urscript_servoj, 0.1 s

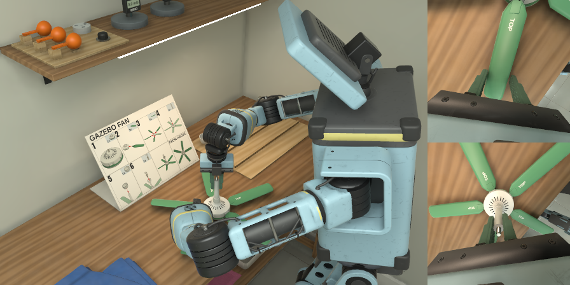R joints 71 16 -72 97 -118 102 145, 419 -39 130, 0 -1 -100, -95 -30 0, 17. L joints 88 41 -113 99 -102 41 -35, 440 156 27, 11 -33 -94, -99 8 -14, 48. Torso joints 505. Base. Camera 81 1058 1098, 25 -79 -57, -95 -31 0
servoj([1.2364, 0.2879, -1.2529, 1.6877, -2.0582, 1.7732, 2.5368]) # right
rq_move(215) # right
servoj([1.5372, 0.7171, -1.9712, 1.7286, -1.7824, 0.7242, -0.6054]) # left
rq_move(143) # left
set_torso([0.505])
set_base([0.000, 0.000, 0.0000])

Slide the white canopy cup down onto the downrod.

servoj([1.2352, 0.2891, -1.2525, 1.6917, -2.0625, 1.7714, 2.5454]) # right
rq_move(255) # right
servoj([1.5370, 0.7173, -1.9715, 1.7291, -1.7810, 0.7247, -0.6058]) # left
